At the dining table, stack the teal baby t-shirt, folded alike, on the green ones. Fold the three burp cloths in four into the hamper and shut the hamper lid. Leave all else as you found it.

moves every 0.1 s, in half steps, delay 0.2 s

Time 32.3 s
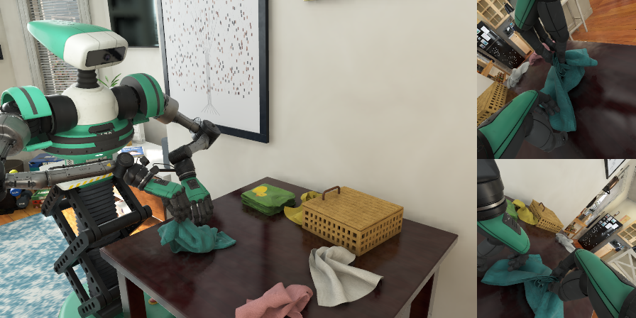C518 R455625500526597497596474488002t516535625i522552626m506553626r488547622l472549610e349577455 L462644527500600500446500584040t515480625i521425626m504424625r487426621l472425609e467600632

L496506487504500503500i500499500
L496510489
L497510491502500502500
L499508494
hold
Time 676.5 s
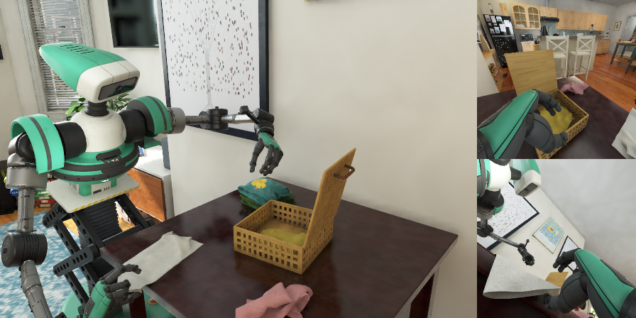C518 R430648453580508559506400505054t515513625i523582625m506581625r490540566l478539560e348639480 L516602530458578454439514578040t515481624i524426625m506426625r490460566l479461560e479586643

R502504502497498506500t500504500i500495500m500495500r500500501l500500501
R502504502497500506500i500495500m500496500
R502504502497500506500i500498500m500498500r500500499l501500500
R504502503495498503500i500498500m500498500
R504504503495498503500t500505500i500495500m500495500
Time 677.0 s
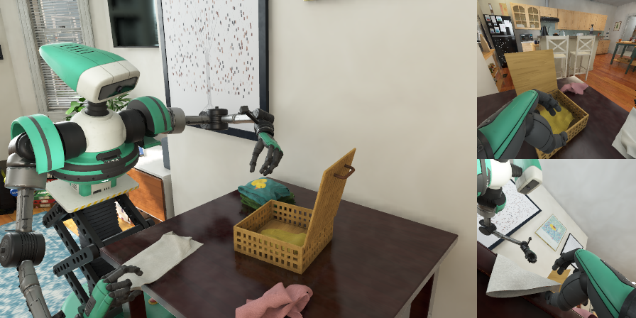C518 R431649453579513560510401507040t515520625i523575626m506574625r490540566l478539560e346639480 L516602530458578454439514578040t515481624i524426625m506426625r490460566l479461560e479586643

R504504503497500506500
R502506502497500506500t500505500i500494500m500495500
R500504500497500504500t500502500i500499500m500499500
R500504498497500504500t500507498i500496499m500497499r500500499l500500499
R500506500t500505500i500495500m500496500r500500501l500499500
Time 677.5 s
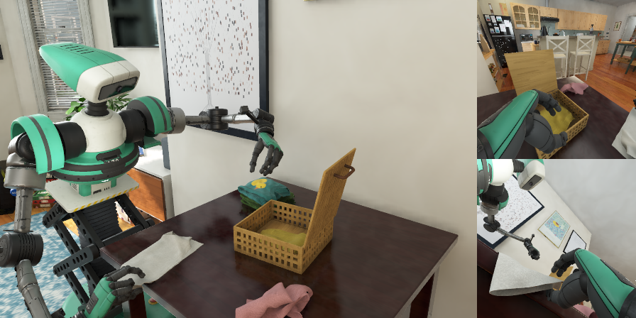C518 R431650454578518560515402511029t515525625i523569626m506569625r490540566l479539560e345638480 L516602530458578454439514578040t515481624i524426625m506426625r490460566l479461560e479586643

R500506500t500504499i500497499m500498499r500500499
R500506500t500499500i500499500m500499500r500500501
R500506498t500503500i500496500m500496500
R498508498t500502501i500497501m500497501
Rt500503500i500496500m500496500
